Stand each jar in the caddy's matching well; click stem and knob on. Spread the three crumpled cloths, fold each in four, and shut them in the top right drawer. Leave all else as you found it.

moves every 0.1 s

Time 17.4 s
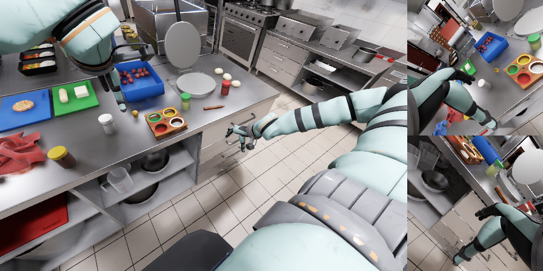C549 R543632355500600500441500580081t513490603i518589604m503590605e605539310 L450561329500600500559500419081t513510603i518411604m503410605e416508252 E463543

R500498498 L500498498
E509500
E531499
E562498
E595496
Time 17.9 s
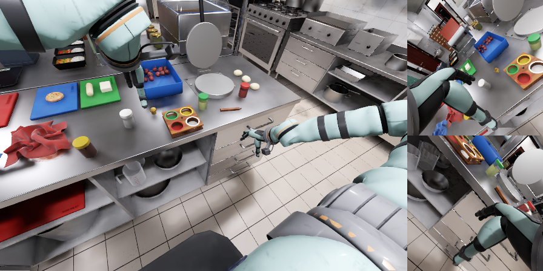C549 R557632350500600500450500587081t513490603i518589604m503590605e613538298 L462560334500600500550500413081t513510603i518411604m503410605e419508261 E470543

E622496
E638495
L499499499 E641495
E631495
E609496
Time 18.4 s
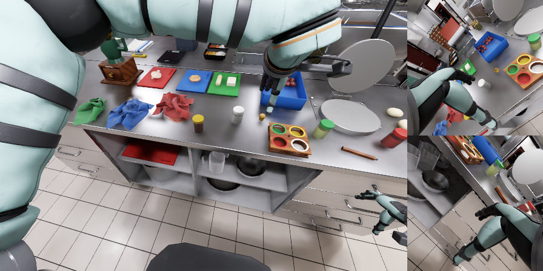C548 R625633276500600500524500597081t513490603i518589604m503590605e630539200 L545561330500600500476500403081t513510603i518411604m503410605e464509307 E514542

E577497
hold
hold
hold
hold
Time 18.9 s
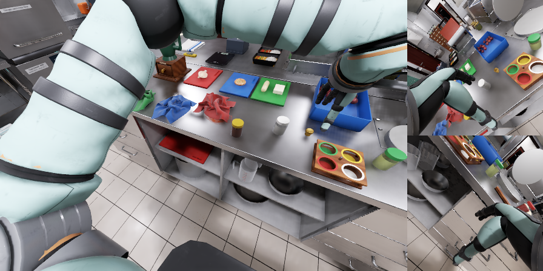C547 R632633250500600500543500590081t513490603i518589604m503590605e621539174 L565561319500600500457500410081t513510603i518411604m503410605e481509313 E526541

hold
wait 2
R498494499t500504501i500496501m500496500 L494500501t500496501i500504501m500504500
R496488500m500495500 L488501502m500505500
R492480502t500504501i500495501m500495500 L479503506t500496501i500505501m500505500
R488472504500499500500t500505500i500495500m500495500 L471505509t500495500i500505500m500505500
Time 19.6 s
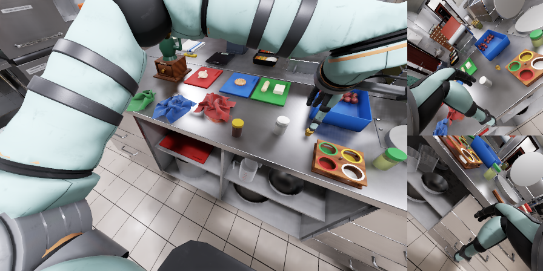C547 R630627251500600500543500590078t513494604i518584606m503585605e620532177 L558563321500600500457500410078t513506604i518416606m503416605e476509315 E526541

R486466506500498500500t500506501i500497501m500498500 L464507511t500493501i500504501m500502500
R486462505t501526501i500485501m500492500 L460509512t501473501i500516501m500508500
R486460505500499500500t500504501i500498500m500498500 L459509512t500496500i500502500m500502500
R485461506500498500500t501523499i499485500m500491500 L459509512t501478499i500514500m500509500
R484463509500498500500t499489499i500507499m500502500 L459509512t499512499i500492499m500498500
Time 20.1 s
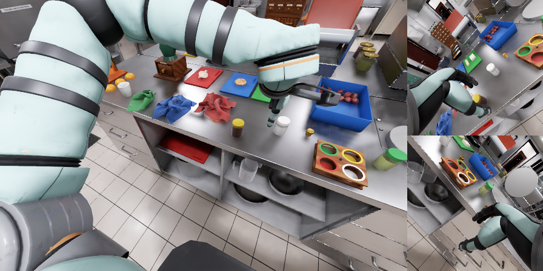C547 R623607254500600500540500592048t513514606i517571607m503577605e611508187 L538568328500600500457500410048t513486606i518429607m504423605e457510321 E526541

R483465512500498500500t500488498 L460509512i500493499
R482467517500497500500 L460509512
R480471522500497500500 L459510513t500507499
R479476525500497500500e484485518 L459509513
R479480528500496500500e494495512 L459509512
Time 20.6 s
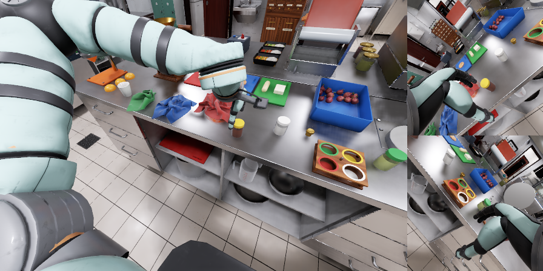C547 R613592266501600500535500594070t513498604i518580606m503581605e598493195 L516574335500600500457500410069t512501605i518420605m503419605e435513322 E526541

R479484530501496500500e502501512 L460509512
R479488532501496501500e506504516 L460509512
R479491532500496501500e508507519 L460509512
R479493533501496501500e509509520 L460510512
R479493534501496500500e510511521 L460509512500500500500
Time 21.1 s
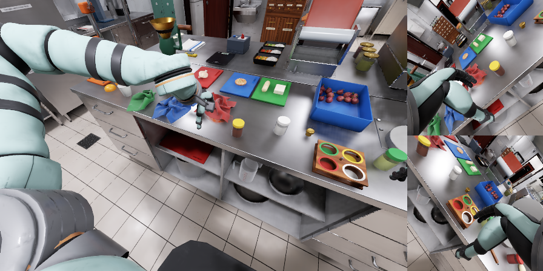C547 R601587284500600499527500596070t513498604i518580606m503581605e600495205 L494580342500600500457500410070t513502605i518420605m503419605e413519316 E526541

R480493534501496500500e512514522 L460509512
R481493533501496501500e513516522 L460509512
R481493532501496501500e513519522 L461508512
R483494530501496500500e513521521 L465508510
R486495525501497500500e513522518 L470507508
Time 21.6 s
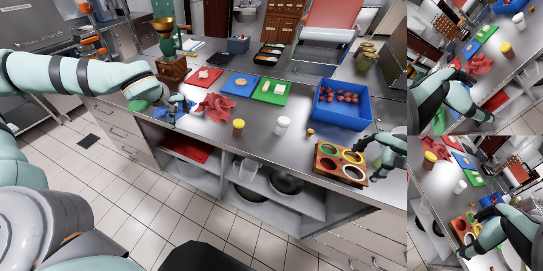C547 R591585302501600499520501598070t513498604i518580606m503581605e606503217 L474586348501600500457500410070t513502605i518420605m503419605e395524305 E526541

R491496518e510517512 L479504506
R496497510501499501500e507512507 L488501503
R499498504e504507503 L494500501
R501498500501500500500
hold
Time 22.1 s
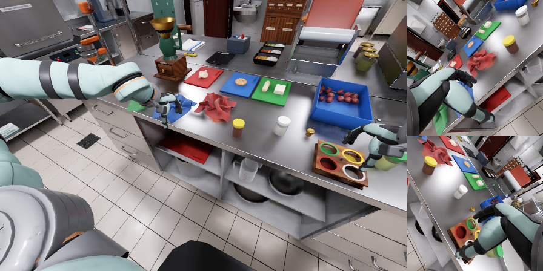C547 R589584306500600500518500598070t513498604i518580606m503581605e609508220 L469587350500600500457500410070t513502605i518420605m503419605e391526300 E526541

L501498498
hold
hold
R500499498 L500497498
R500498498
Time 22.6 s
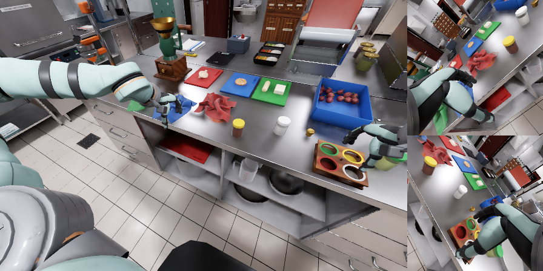C547 R589584306500600500518500598070t513498604i518580606m503581605e609508220 L469587350500600500457500410070t513502605i518420605m503419605e391526300 E526541

R500498498 L501497498
hold
hold
L500499499
B502498500
B507491500
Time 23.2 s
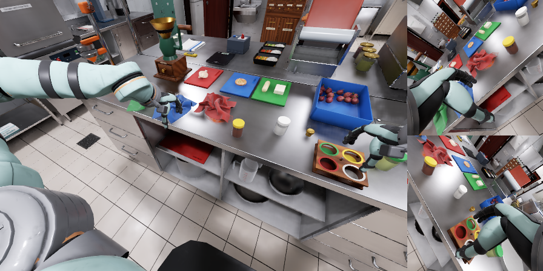C547 R589584306500600500518500598070t513498604i518580606m503581605e609508220 L469587350500600500457500410070t513502605i518420605m503419605e392526301 E526541

R501499499 B514481500
B522470500
B528462499
B533455499
B535451499
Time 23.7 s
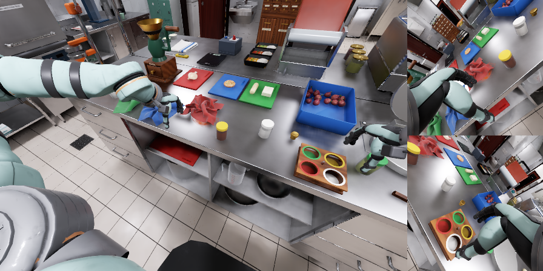C547 R589584306500600500518500598070t513498604i518580606m503581605e610509220 L470586350500600500457500410070t513502605i518420605m503419605e393525301 E526541

B536451500
B535453500
B532456499
B527463499
B522471500
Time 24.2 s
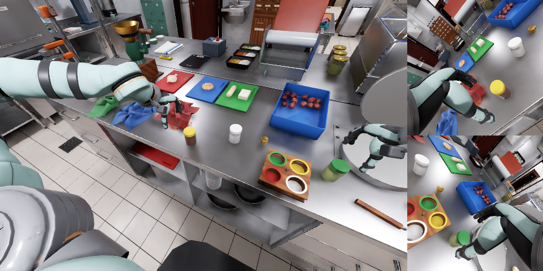C547 R588584306500600500518500598070t513498604i518580606m503581605e610508220 L469587349500600500457500410070t513502605i518420605m503419605e392525300 E526541

B514481500
B506492500
hold
hold
hold
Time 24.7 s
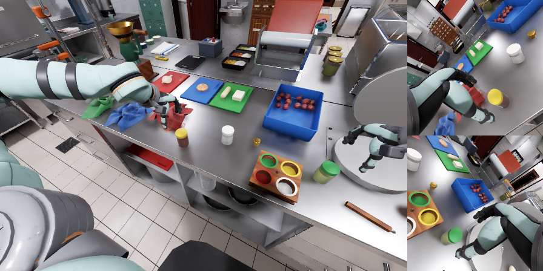C547 R588583306500600500518500598070t513498604i518580606m503581605e609508220 L469586349500600500457500410070t513502605i518420605m503419605e391526300 E526541

hold
hold
hold
hold
hold
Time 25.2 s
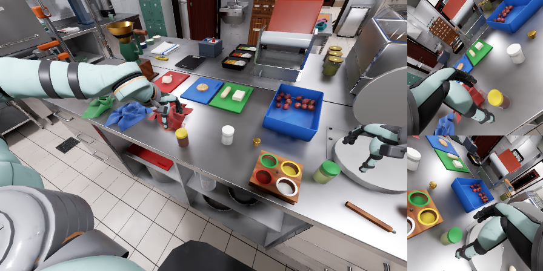C547 R588584306500600500518500598070t513498604i518580606m503581605e608508220 L469587350500600500457500410070t513502605i518420605m503419605e391525300 E526541

hold
E499501
E484503
E456507
E424511
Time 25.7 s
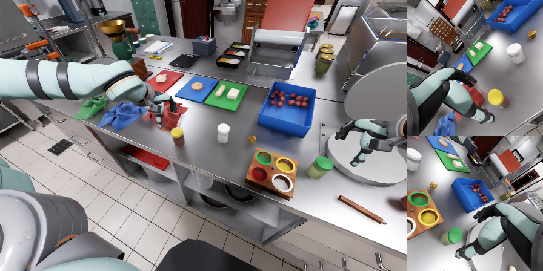C548 R583584312500600500512500599070t513498604i518580606m503581605e609508227 L461586348500600500463500407070t513502605i518420605m503419605e387525294 E522542

E403514
E401514
E419511
hold
hold
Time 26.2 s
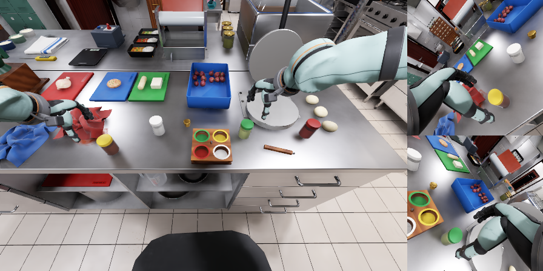C552 R538582341500600500467500595070t513498604i518580606m503581605e599507276 L413585320500600500507500400070t513502605i518420605m503419605e370524239 E496546

hold
hold
hold
hold
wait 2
R504497500
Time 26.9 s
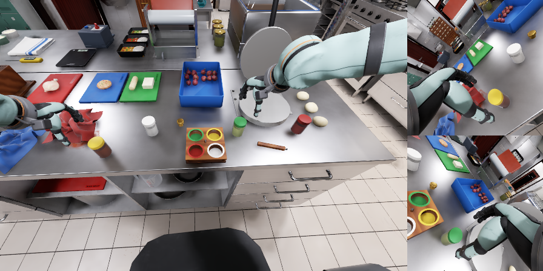C552 R536582342500600500465500594070t513498604i518580606m503581605e597506279 L411585317500600500510500400070t513502605i518420605m503419605e370524235 E494546

R511494502501502501500
R521490504502504502500e509496489
R530487505503506503500e513494483
R538484505504508505500e517496479
R543483505505509507500e522499474
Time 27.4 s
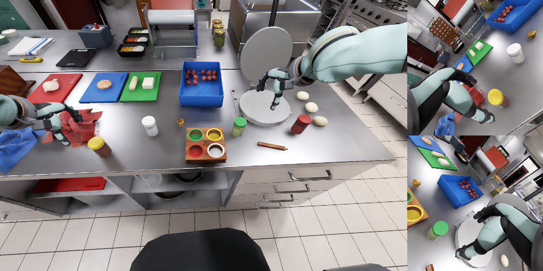C552 R550576345494600505475493597070t513498604i518580606m503581605e604505271 L411585317500600500510500400070t513502605i518420605m503419605e370524235 E494546

R547483503505510510500e526504471
R548486500504510513500e529510469
R546491497504510515500e531516469
R541498496504509517500e531525472
R533505496503508518500e528532478
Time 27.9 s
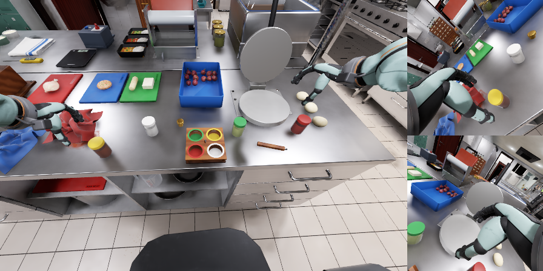C552 R573572346468593516496481598070t513498604i518580606m503581605e621513254 L411585318500600500510500400070t513502605i518420605m503419605e369524236 E494546

R522512496502506515500e524537485
R512517498500503511500e519539494
R502521500497501506500e514540503
R492523502495498501500e509540513
R480522504494495497500e504537522
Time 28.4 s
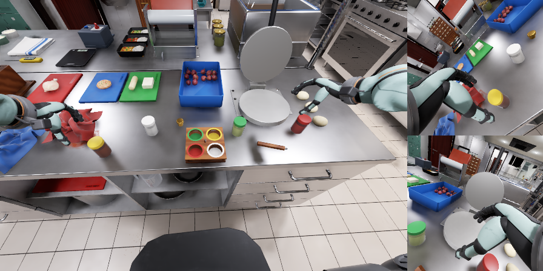C552 R575583346455589513501486599070t513498604i518580606m503581605e630534252 L411585318500600500510500400070t513502605i518420605m503419605e369524236 E494546

R471521505494493495500e498534530
R463518505495490494500e492528534
R458515505496489492500e487520539
R457510504498488489500e483512540
R458506503499487488500e480506539
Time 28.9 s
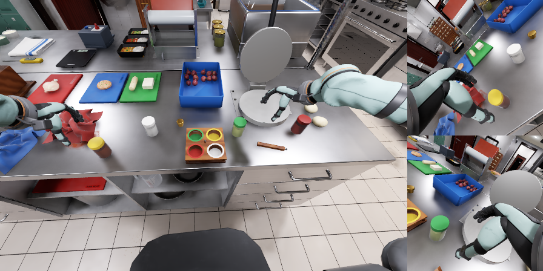C552 R554593349469595498479495598070t513498604i518580606m503581605e626548271 L411585318500600500510500400070t513502605i518420605m503419605e369524235 E494546

R460503501500488487500e478500537
R464499500502489487500e477495534
R470498500503490487500e480493528
R476497500503491488500e479492525
R482495500503493490500e482491519
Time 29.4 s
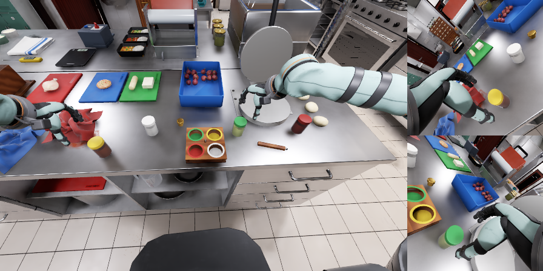C553 R539593349491600498462499592070t513498604i518580606m503581605e614545288 L411585317500600500510500400070t513502605i518420605m503419605e370524235 E494546

R487496500502495493500e487492513
R492497499502497495500
R496497499501498497500
hold
hold
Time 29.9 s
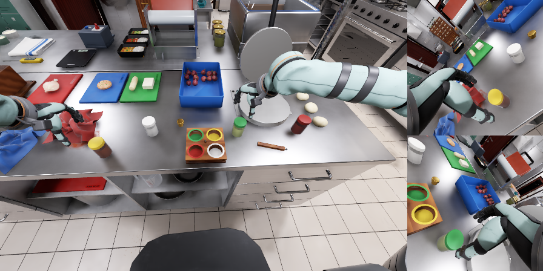C552 R535593350500600500456500590070t513498604i518580606m503581605e610543292 L411585317500600500510500400070t513502605i518420605m503419605e370524235 E494546

R501501499 L500501500500501500500
R501503499 L500506502500502500500
R500506499 L500512504500503500500
R500510499 L499517507500505500500
R500513500 L498523510500506500500
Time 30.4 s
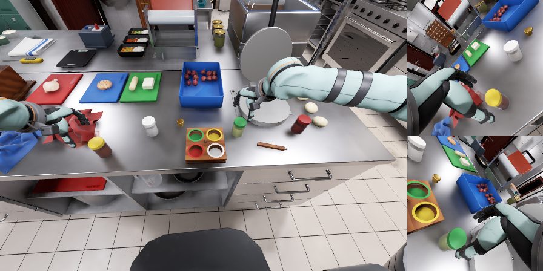C552 R535597350500600500456500590070t513498604i518580606m503581605e610545293 L410592320500600500503500400070t513502605i518420605m503419605e370525238 E494546

R500515500 L499526511501507500500
R501514500 L499524509501507500500
R501511499 L499519507500506500500
R500507498 L499513505500504500500
R500504499501500501500 L500507503
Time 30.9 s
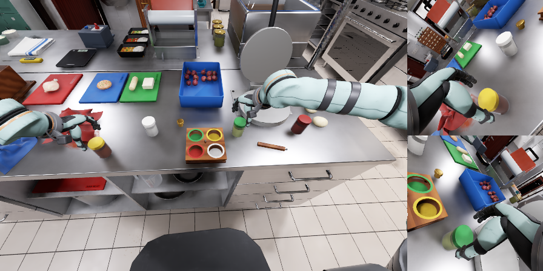C552 R535604350500600500456500590070t513498604i518580606m503581605e610549293 L409603325500600500493500400070t513502605i518420605m503419605e370528245 E494546

L500503500501501500500
hold
L501498499
hold
Rt500504500i500499500m500497500 Lt500499500i500502500m500503500
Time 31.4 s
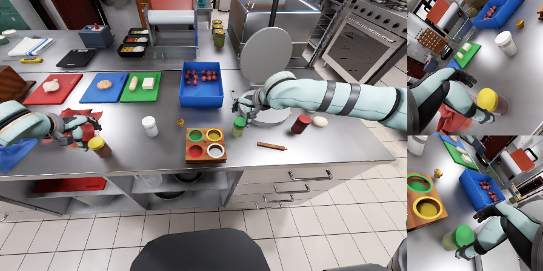C552 R535604350499600500456499590070t513498604i518580606m503581605e610549293 L410604325500600500492500400070t513502605i518420605m503419605e370529246 E494546

R501500499t500505500i500497500m500495500 L500500499t500497500i500504500m500505500
R500503499 L500502499t500497500i500504500
R500506499i500497500 L500506499t500497500i500503500
R500509499t500506500i500499500 L501509499t500495500i500504500m500502500
R501511499500500499500t499501500i500498500 L501511499500500501500t501475498i500516499m500509499
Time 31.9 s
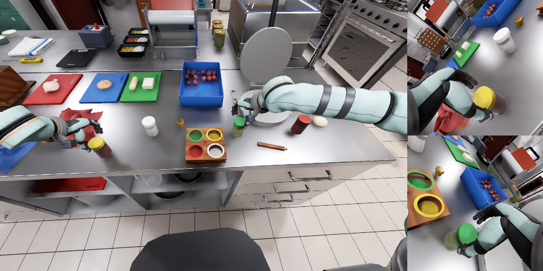C552 R535608350500600500456500590059t513505604i518577606m503576605e610551293 L410608325500600500492500400058t513496605i518426605m504425605e370530247 E494546

R501511499 L500510499t500498500i500502500m500501500
R500507499 L500507499t500505499i500495500m500498500
R500503499 L500504499t500512499i500492500
Rt500499500 Lt500506500i500496500
Lt500502500
hold
R501499499
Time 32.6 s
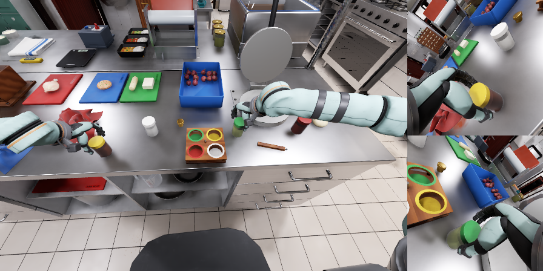C552 R535611350500600500456500590060t513503604i518576606m503576605e609553293 L409611325500600500492500400060t513497604i518424605m503425605e370531248 E494546

Rt500503500i500499500m500497500 Lt500497500i500502500m500503500
Rt500506500i500497500m500495500 Lt500495500i500504500m500505500
Rm500495500 Lt500495500i500504500m500505500
Rt500505500i500497500m500495500 Lt500495500i500504500m500505500
Rt500505500i500497500m500495500 Lt500495500i500505500m500505500
Rt500505500i500497500m500495500 Lt500496500m500505500
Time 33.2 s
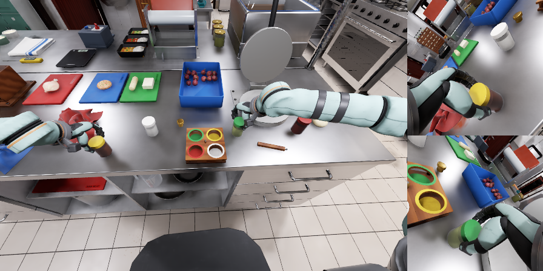C552 R535611350500600500456500590050t513509604i517572606m504570605e609553293 L409611325500600500492500400049t513491604i518429605m504431605e370531248 E494546

Rt500504500i500496500m500495500 Lt500496500i500505500m500505500
Rt500499500i500496500m500500499 Lt500501500i500505500m500499500
Ri500496500m500501500 Li500500499m500501500
Ri500495500 Lt500489499i500505499m500503499
Rt500505500i500498500m500498500 Lt501478496i500511498m500507498
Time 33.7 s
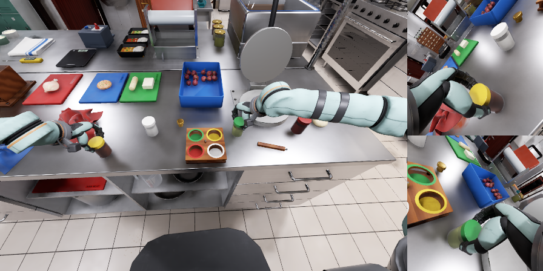C552 R535611350500600500456500590046t513509604i517566606m503568605e609553293 L409611325500600500492500400043t513489604i518433605m503434605e370531248 E494546

Rt501517498i500492499m500494499 Lt502471493i499517497m500509497
Rt502527495i500486497m500491498 Lt502473494m500510498
Rt502528493i500483496m500491498 Lt502473493i499519497m500511498
Rt502528493i499481496m500489498
hold
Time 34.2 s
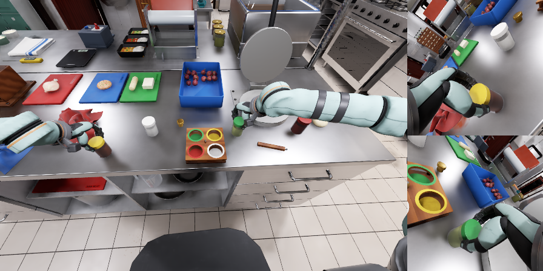C552 R535611350500600500456500590041t513513605i518566605m503566605e609553293 L409611325500600500492500400040t513487604i518434605m503435605e370531248 E494546

hold
Rt501520495i500486497m501492498
Rt501520496i500487498
hold
hold
hold
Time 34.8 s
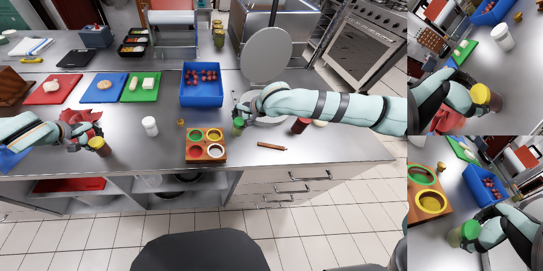C552 R535611350500600500456500590041t513512604i518566605m503566605e609553293 L409611325500600500492500400040t513487604i518434605m503435605e370531248 E494546

R500495499 L501497499
R500490499 L501494499
R500483499 L500489499
R499476498 L500484499
R495472497t501522495i499486497 L501479499
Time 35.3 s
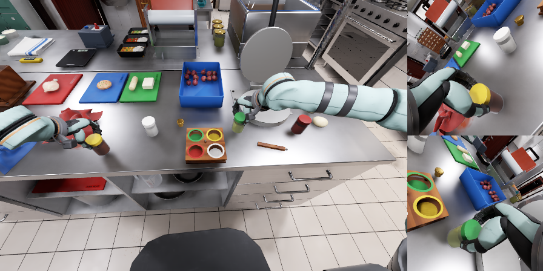C552 R534604350500600500456500590041t513512604i518566605m503566605e610550293 L409606325499600500492500400040t513487604i518434605m503435605e370530247 E494546

R488472496500498500500t502525494i499485497m500491498 L503478498
R479481495500496500500t502527493i499483496 L508480498499501500500
R472491494500495500500t502528492i499482496m500490497 L512483499499503500500
R469497493500495501500 L516488499500504500500
R468498493500494501500t502528493 L519493498500504500500
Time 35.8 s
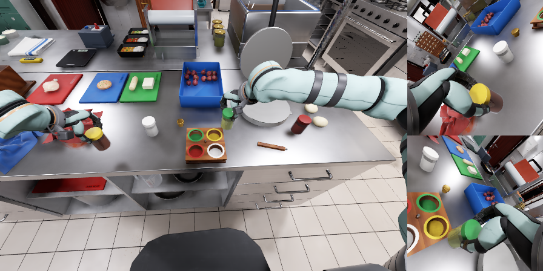C552 R521597347500600500449500586041t513513604i518566605m503566605e603548298 L415598325499600500488499401040t513487604i518434605m503435605e371527246 E494546

R468498493500494500500 L521495496500505500500
R469498492500494500500e477500515 L522496496500505500500e504495511
R469497492500494501500 L521496497500505499500
R469497492500495501500 L521496497500505499500
R469498492500495500500 L521497497500505500500
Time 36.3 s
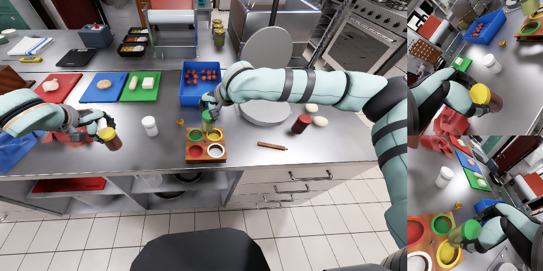C553 R503597344500600500441500580041t513513604i518566605m503566605e591548306 L427597324500600499479499402040t513487604i518434605m503435605e373525251 E494546

R470499493500494500500 L521497497500504500500
R475503494500495501500 L519496497500504500500
R481507494500497501500 L517496497500504500500
R490507496 L513497498
R497506498501499500500 L508498498500501500500
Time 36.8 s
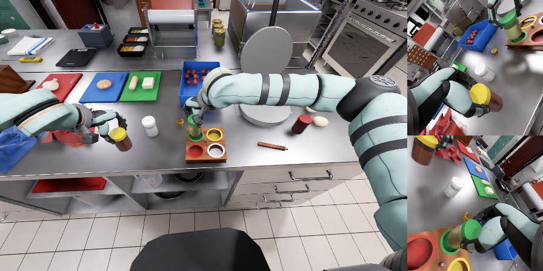C553 R492600342500600499435500576041t513513604i518566605m503566605e581551310 L435596323500600499473499404040t513487604i518434605m503435605e375525256 E494546

R501503499
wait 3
L501498499
hold
hold
R501497499
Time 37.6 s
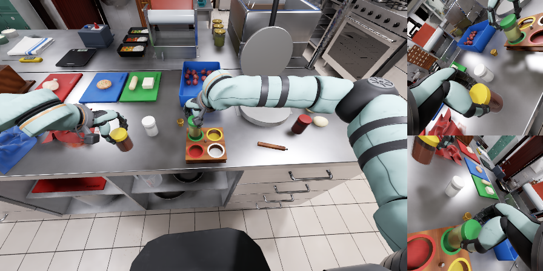C553 R492601342500600500435500576041t513513604i518566605m503566605e581552310 L435596323500600499473499404040t513487604i518434605m503435605e375525256 E494546

hold
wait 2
R502499498
R503500496 Lt501473493m502511497
R503501496
R502502498
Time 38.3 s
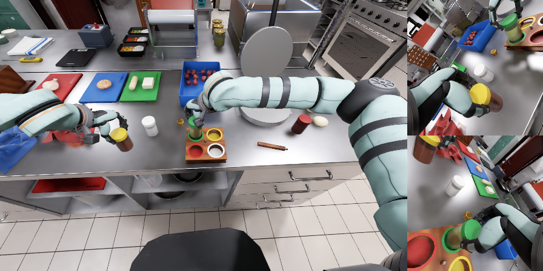C553 R493602341500600500435500576041t513513604i518566605m503566605e582552309 L435596323500600499473499404040t513487605i518434605m503435605e375525256 E494546

R501503499
R501504498
R501504498
R501504499
R501504499t501528492m502490497
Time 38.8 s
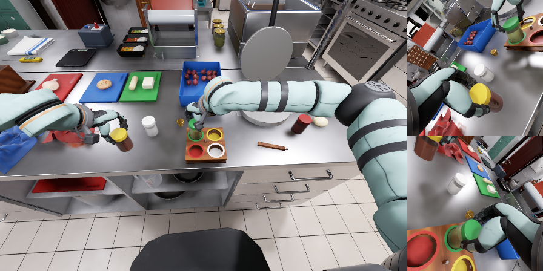C553 R493605341500600500435500576041t513513604i518566605m503566605e582554309 L435596323500600499473499404040t512487604i518434606m504435605e375525256 E494546

R501503499
R501503499
R501504499
R501504499
R501503498
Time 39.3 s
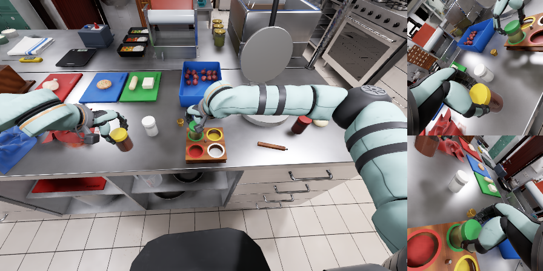C553 R493608341500600500435500576041t512513604i518566605m504566605e582556309 L435596323500600499473499404040t512487604i518434606m504435605e375525256 E494546

R501502498 Lt503472493m500511497
R500502499
R500502499
R501502499
R501498499
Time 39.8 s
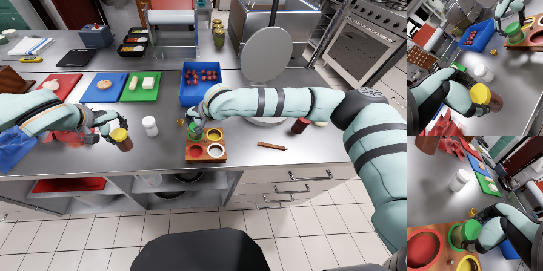C552 R493609341500600500435500576041t512513604i518566605m504566605e582557309 L435596323500600499473499404040t513487605i518434606m504435605e375525257 E494546

hold
hold
R501498499t503528493m500489498
hold
hold
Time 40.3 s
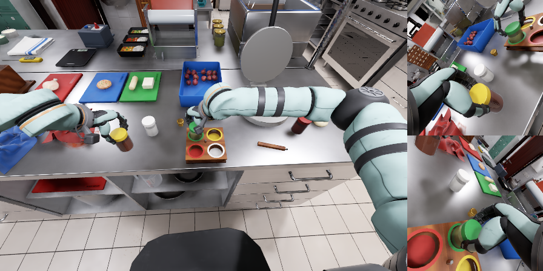C553 R493609341500600500435500576041t512513604i518566605m504566605e582557309 L435596323500600499473499404040t513487605i518434606m504435605e375525257 E494546

R501499499t502516498i499490499m500494499
Rt500502500i500499500m500499500
Rt499499500i500501500m500501500
Rt499499500i500502500m501502500
Rt500499500i500502500m501502500
Rt500498500i500502500m500503500
Rt500492500i500507500m500508500
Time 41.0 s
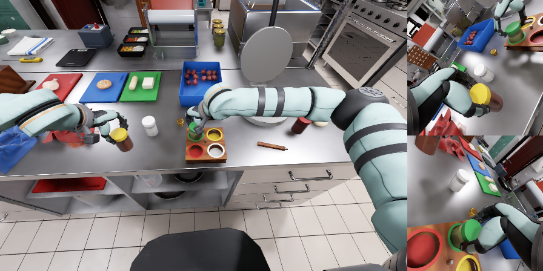C553 R493609341500600500435500576047t512509604i518569605m504569605e582557309 L435596323500600499473499404040t513487605i518434606m504435605e375525257 E494546

Rt500491500i500508500m499509500
Rt501493500m500506500
Rt501498500
hold
hold
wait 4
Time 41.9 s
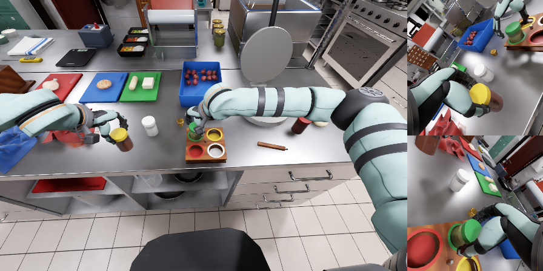C553 R493609341500600500435500576062t513502605i518576605m504577605e582557309 L435596323500600499473499404040t513487605i518434606m504435605e375525257 E494546

R501494499
R501488499
R501479499
R504472499
R514472500500503500500
